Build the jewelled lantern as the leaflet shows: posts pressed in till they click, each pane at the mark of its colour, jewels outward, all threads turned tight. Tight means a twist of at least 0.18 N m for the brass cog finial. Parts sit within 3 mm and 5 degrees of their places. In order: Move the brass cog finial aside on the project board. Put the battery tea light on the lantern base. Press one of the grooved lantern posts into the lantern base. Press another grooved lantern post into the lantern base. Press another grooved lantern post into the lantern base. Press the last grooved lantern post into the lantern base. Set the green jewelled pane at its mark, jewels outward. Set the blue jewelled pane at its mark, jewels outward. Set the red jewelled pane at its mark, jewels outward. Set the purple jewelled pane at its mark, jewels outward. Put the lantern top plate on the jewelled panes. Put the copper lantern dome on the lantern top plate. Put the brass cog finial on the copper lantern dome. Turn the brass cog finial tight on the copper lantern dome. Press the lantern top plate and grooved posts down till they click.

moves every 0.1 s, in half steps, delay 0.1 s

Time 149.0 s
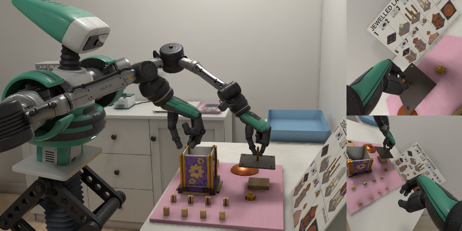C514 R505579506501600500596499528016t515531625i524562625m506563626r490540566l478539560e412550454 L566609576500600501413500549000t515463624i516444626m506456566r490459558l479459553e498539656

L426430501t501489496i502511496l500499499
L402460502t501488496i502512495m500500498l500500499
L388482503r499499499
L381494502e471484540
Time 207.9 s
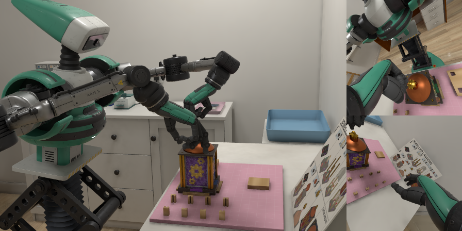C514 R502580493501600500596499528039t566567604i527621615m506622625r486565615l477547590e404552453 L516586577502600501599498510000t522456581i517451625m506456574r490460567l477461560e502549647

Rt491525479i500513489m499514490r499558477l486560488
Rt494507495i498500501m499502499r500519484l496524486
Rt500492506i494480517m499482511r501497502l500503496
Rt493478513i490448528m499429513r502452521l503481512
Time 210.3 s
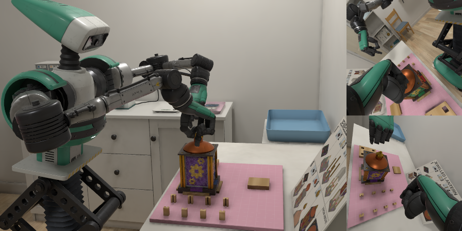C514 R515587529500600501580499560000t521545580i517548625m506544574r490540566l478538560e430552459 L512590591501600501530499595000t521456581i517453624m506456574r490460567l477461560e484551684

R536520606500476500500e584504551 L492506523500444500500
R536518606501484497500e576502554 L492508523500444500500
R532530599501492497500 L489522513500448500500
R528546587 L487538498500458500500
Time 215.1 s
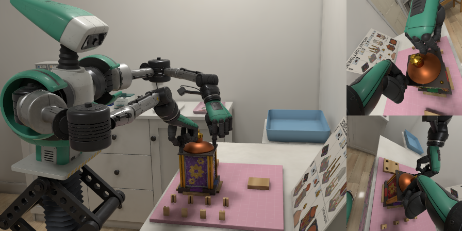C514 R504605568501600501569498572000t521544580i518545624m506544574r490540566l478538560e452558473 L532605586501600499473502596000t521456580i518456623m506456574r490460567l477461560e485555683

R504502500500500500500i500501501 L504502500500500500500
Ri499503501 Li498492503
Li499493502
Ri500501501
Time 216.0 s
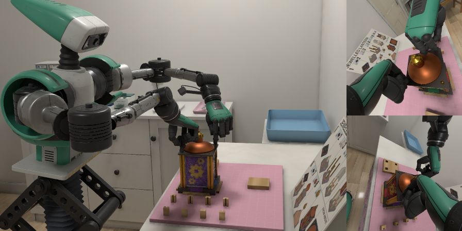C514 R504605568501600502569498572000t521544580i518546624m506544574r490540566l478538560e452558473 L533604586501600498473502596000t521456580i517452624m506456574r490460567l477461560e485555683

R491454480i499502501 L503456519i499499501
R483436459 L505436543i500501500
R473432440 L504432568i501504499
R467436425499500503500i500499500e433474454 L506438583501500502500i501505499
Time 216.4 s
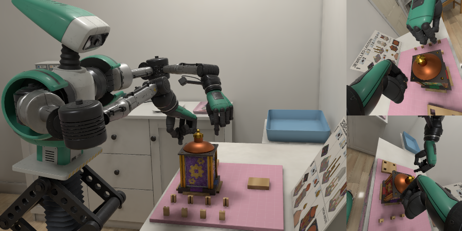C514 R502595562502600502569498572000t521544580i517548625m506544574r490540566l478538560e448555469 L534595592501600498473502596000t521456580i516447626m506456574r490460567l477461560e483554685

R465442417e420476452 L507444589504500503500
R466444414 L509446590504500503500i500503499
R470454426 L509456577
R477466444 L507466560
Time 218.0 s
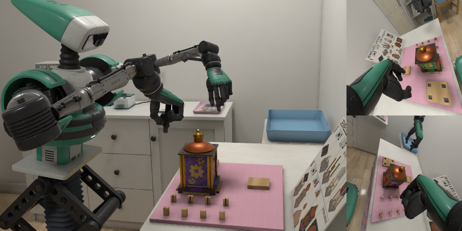C514 R492579539500600500569499572000t521544580i517547624m506544574r490540566l478538560e425550457 L536580617499600500473500596053t517487624i517408628m504429620r489444612l477457593e472551694

Lt499515498i503489497m500477501r499471503l497456503
Lt500506499m500487500r500488498l500481494
Ll500490495
Ri500501500 Lm500497500
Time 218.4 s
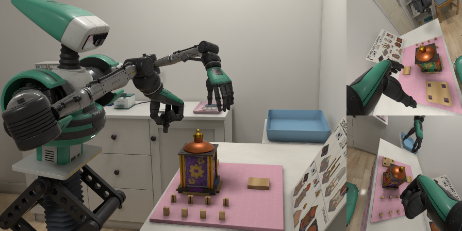C514 R492579539500600500569499572000t521544580i517547624m506544574r490540566l478538560e425550457 L536580617499600500473500596096t515511623i521395624m504395625r488397622l472402605e472551694

Rt500500508i499509503m500499504r500500501 Lr500498500
Rt498491529i499528505m499501520r500498513l500499505
Rt496467543i500546503m498522542r499511539l500501526
Rt495449534i503543499m498555545r497547553l497525546
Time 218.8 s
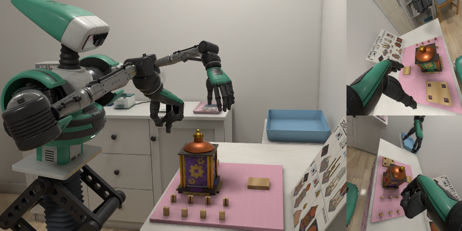C514 R492579539500600500569499572000t520542599i516565628m505543587r490538574l478537563e425550457 L536580617499600500473500596096t515512623i521394624m504394625r488393621l472396602e472551694

Rt496454515m499553529r498565540l493554540
Rt498472500i504516496m500537508r499549517l492561517
Rt499488498m500518500r500526501l498538499
Rr500511498l501517495
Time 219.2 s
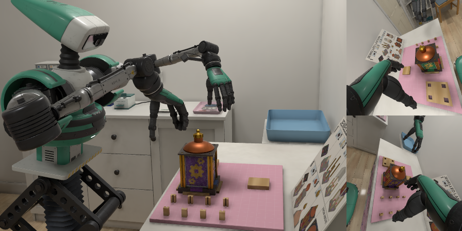C514 R492579539500600500569499572095t515491624i520603625m504599625r488598623l471592607e425550457 L536580617499600500473500596096t515512623i521394624m504394625r488393622l472396602e472551694

hold
Rr500503499l501504498
Rl500504498
hold
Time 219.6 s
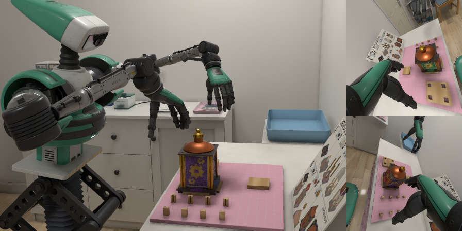C514 R492579539500600500569499572096t515488623i521606624m504606626r487607621l473602603e425550457 L536580617499600500473500596096t515512623i521394624m504394625r488393622l472396602e472551694

hold
hold
hold
hold
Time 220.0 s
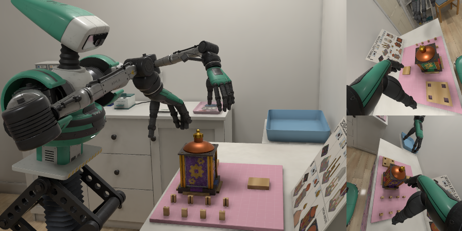C514 R492579539500600500569499572096t515488623i521606624m504606626r487607622l472605602e425550457 L536580617499600500473500596096t515512623i521394624m504394625r488393622l472396602e472551694

hold
hold
hold
hold
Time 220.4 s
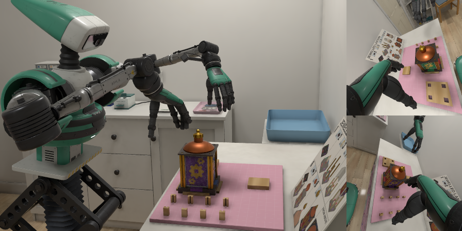C514 R492579539500600500569499572096t515488623i521606624m504606626r487607622l472605602e425550457 L536580617499600500473500596096t515512623i521394624m504394625r488393622l472396602e472551694

done
